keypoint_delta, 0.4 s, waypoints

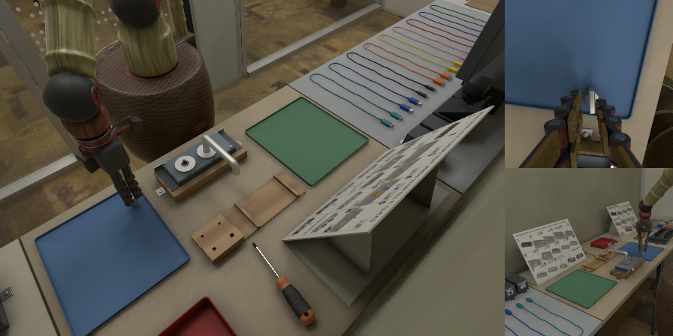R -303 590 410, 0 100 0, -77 0 63, 17. Base. Camera 1479, -1 77 63, 100 1 0

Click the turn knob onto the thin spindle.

R497526504 B500500500
